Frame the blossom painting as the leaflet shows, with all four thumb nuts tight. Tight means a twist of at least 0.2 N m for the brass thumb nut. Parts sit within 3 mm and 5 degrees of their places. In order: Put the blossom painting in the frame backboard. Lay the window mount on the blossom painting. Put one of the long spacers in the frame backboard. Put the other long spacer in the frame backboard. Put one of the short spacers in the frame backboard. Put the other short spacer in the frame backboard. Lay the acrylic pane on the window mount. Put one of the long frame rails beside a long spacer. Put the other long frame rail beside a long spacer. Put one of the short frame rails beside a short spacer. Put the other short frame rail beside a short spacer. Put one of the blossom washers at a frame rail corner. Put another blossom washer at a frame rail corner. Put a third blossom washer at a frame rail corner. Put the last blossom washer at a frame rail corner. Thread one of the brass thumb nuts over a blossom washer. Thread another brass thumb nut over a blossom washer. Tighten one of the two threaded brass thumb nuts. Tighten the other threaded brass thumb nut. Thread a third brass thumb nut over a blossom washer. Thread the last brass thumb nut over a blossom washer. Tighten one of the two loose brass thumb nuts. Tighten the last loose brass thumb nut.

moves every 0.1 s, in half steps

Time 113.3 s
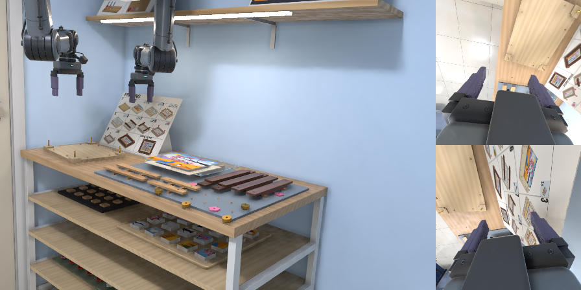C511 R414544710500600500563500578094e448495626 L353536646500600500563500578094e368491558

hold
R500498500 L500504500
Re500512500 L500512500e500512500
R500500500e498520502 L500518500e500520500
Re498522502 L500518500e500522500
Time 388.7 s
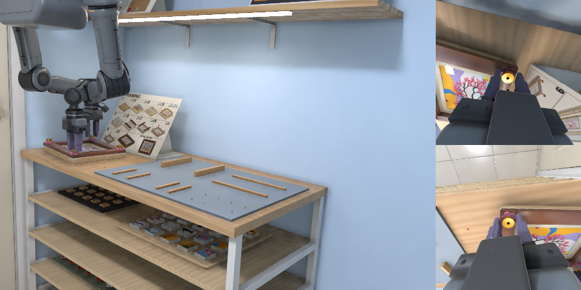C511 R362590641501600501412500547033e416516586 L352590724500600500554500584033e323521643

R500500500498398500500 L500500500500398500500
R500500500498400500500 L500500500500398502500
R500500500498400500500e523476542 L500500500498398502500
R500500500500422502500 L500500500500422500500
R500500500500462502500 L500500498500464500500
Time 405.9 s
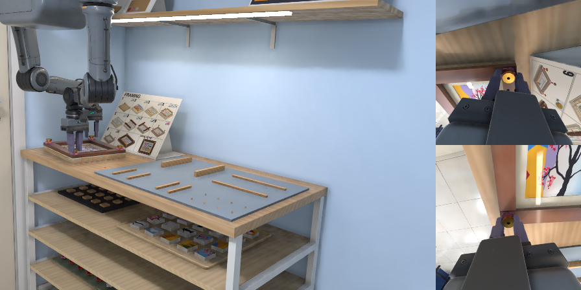C511 R362590641501600500569500572023e408521567 L352590724501600500582499557033e322521642

R498500502502604500500 L500500502500400502500
R498500502502604500500 L500500500500422502500
R498500502502604500500 L500498500500462500500
R498500502502604500500
R500500502502604500500
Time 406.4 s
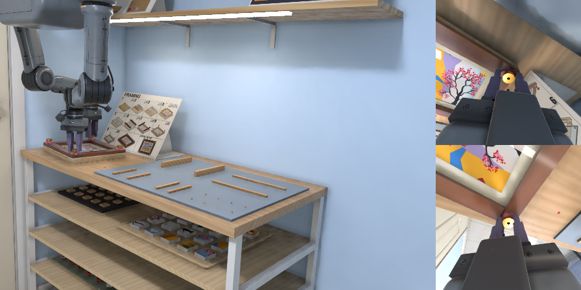C511 R362590641501600500600499491023e406521563 L352590723501600500539500592033e326520643

R500500502502604500500 L500500502
R500500502502604500500
R500500502502604500500
R500500502502604500500
R500500502502604500500
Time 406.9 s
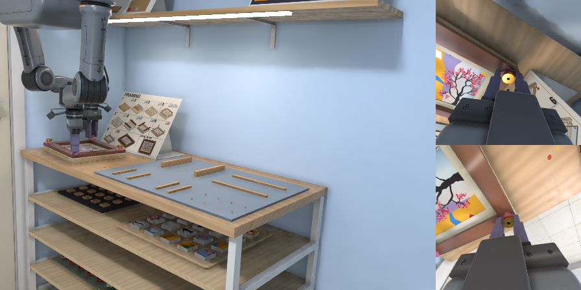C511 R362590641500600500536500407023e402521563 L352590724500600500539500592033e326520643

R500500502502602500500
R500500502502602500500
R500500502502604500500
R500500500502580500500e478496505
R500500500500538500500
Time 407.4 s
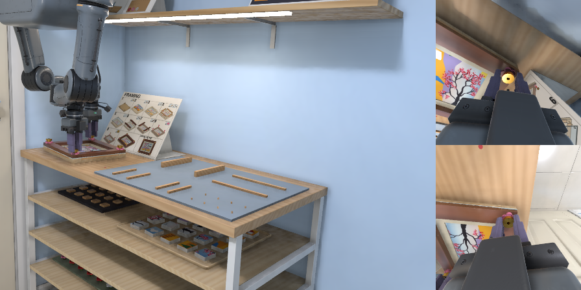C511 R362590641500600500448500415023e395520565 L352590724500600500540500592033e325520643

hold
hold
hold
R500500500500498500510 L500500500500500500467
hold
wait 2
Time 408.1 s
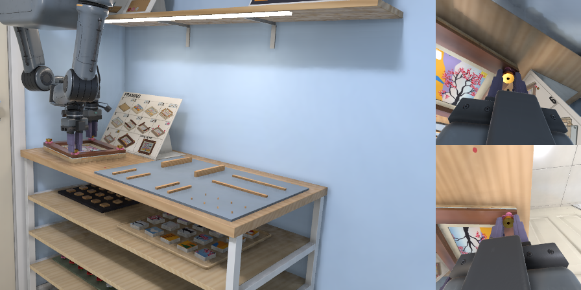C511 R362590641500600500445500417024e395520565 L352590724501600500540500592024e325520643

hold
hold
R500500500500478500500 L500500500500524500500
R500500500500436500500 L500500500500566500500
R500500500500406500500 L500500500500594500500
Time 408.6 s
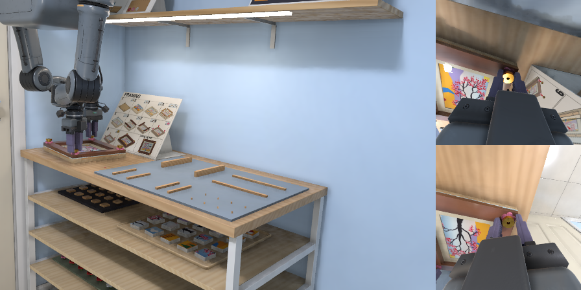C511 R362590641501600500465500406033e397521565 L352590724501600500560500580023e324521643

R500500500500398500500 L500500500500602500500
R502500500500398502500 L500500500502604500500
R500500500500398502500 L500500500502604500500
R500500500500398500500 L500500500500602500500
R500500500500398500500 L500500500500602500500
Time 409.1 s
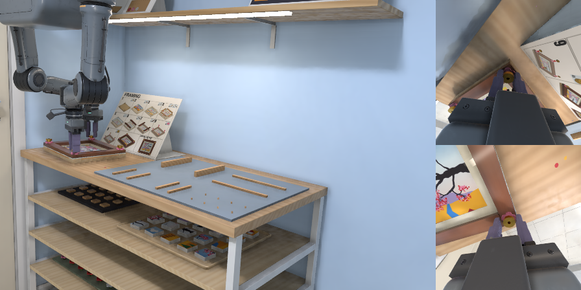C511 R362590641501600500566500425033e403521563 L352590724500600500599500486023e319521641

R502500500498398500500 L498500500500604500500
R502500500498400500500 L498500500500604500500
R500500502500398502500 L498500500500602500500
R498500500500398502500 L498500500500602500500
R500500500500398500500 L498500500500602500500
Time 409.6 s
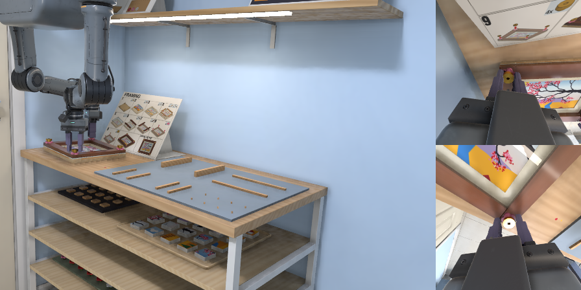C511 R362590641500600500599500514033e407522563 L352590724500600500542500409023e316521643

R500500500500400500500 L498500500500602500500
R500500500498400500500 L498500500500602500500
R498500500498398500500 L498500500500602500500
R500500500500398500500 L498500502500578500500
R500500498500398500500 L498500502500536500500
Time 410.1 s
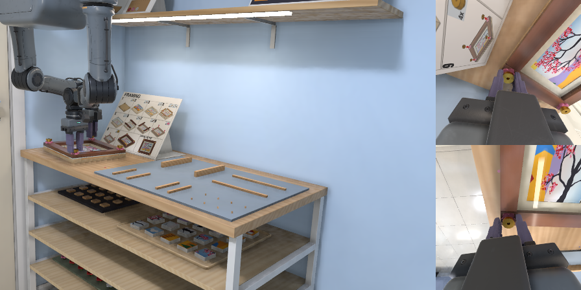C511 R362590641501600501544499590033e409521567 L352590724500600500461500408023e313521648

R500500500498398500500
R498500502498400500500e505494538
R498500502500422500500
R500500500500462500500
hold
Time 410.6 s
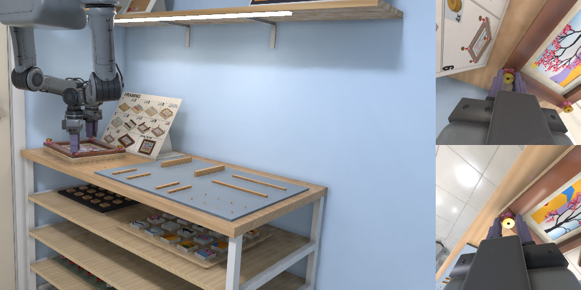C511 R362590641501600501480499598033e411520574 L352590724500600500460500408023e313521648

hold
hold
hold
R500500500498500500467 L498500502500500500510
hold
hold
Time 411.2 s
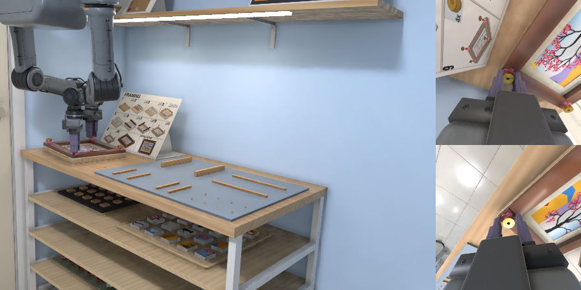C511 R362590641501600500480500598033e410520574 L352590724500600500460500408030e313521648

hold
hold
hold
R500500502502508500500 L500500500500492500500
R500500502502544500500 L500500500500456500500
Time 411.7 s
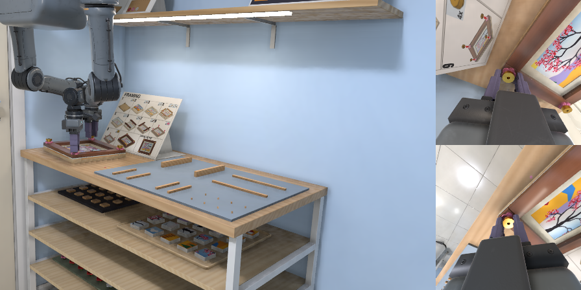C511 R362590641501600500487500599023e410520574 L352590724500600500467500406033e313521648

R500500502502582500500 L500500500500418500500
R500500502502600500500 L500500500500400500500
R500500500502604502500 L500500500500398500500
R500500500502604502500 L500500500500398500500
R500500500500604500500 L500498500500398502500
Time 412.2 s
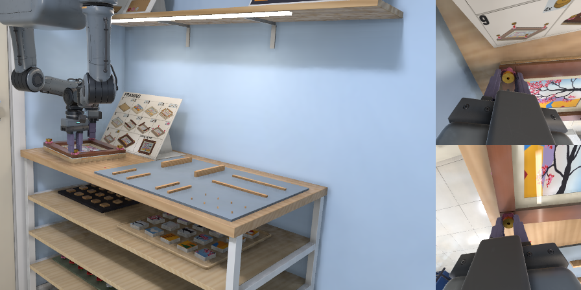C511 R362590641500600500566500575023e408521567 L352590724501600499549499413033e316521643

R500500500500602500500 L500498500500398502500
R500500500500602500500 L502500500502398500500
R498500500500604500500 L500502500500400500500
R498500500500604500500 L498500502500400500500
R498500500500602500500 L500498502500398502500
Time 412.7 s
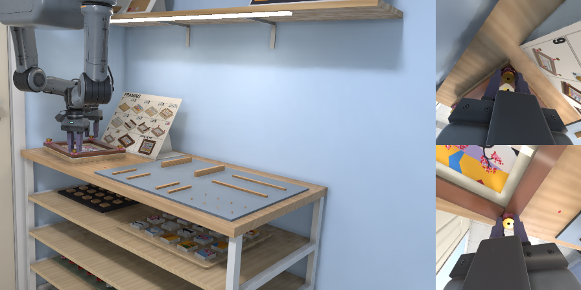C511 R362590641500600500597500478023e406522563 L352590724501600500600499502033e319521641

R498500500500602500500 L500500500500398502500
R498500500500602500500 L500500500500398500500
R498500500502602500500 L500500500500400500500
R498500500502604500500 L500500500500400502500
R498500500500604500500 L500500500500406502500
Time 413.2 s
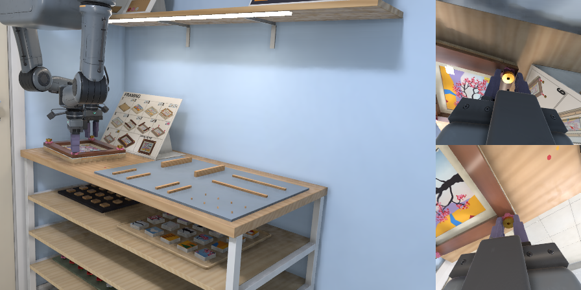C511 R362590641501600500536500407023e402521563 L352590724500600500555500584033e323521642

R498500500500602500500 L500500500500442500500
R498500502500602500500 L500500500500480500500
R498500502502604500500
R498500502502596500500
R498500502502558500500e484496501
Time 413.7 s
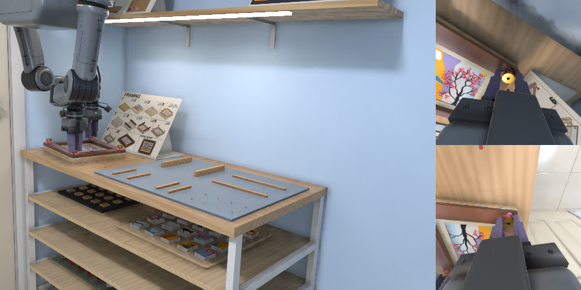C511 R362590641501600500448500415023e395520565 L352590724500600500539500592033e325521643

R498500502502522500500
hold
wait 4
L498500502
hold
hold
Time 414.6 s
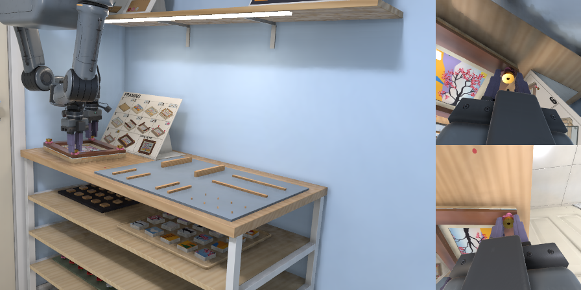C511 R362590641501600500444500417023e395520565 L352590724500600500540500592033e325520643

hold
R498500502500498500510 L500500500500500500467
hold
hold
hold
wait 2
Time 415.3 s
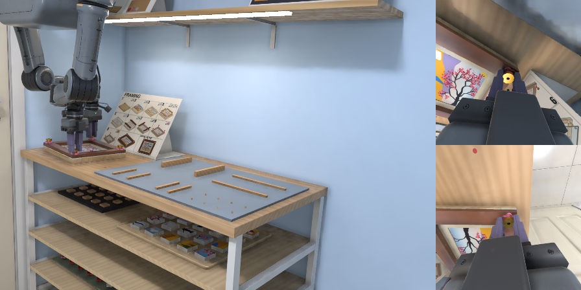C511 R362590641501600500444500417023e395520565 L352590724500600500540500592023e325520643

hold
hold
hold
hold
R500500500500476500500 L498498502500524500500
R500500500500436500500 L498498502500566500500
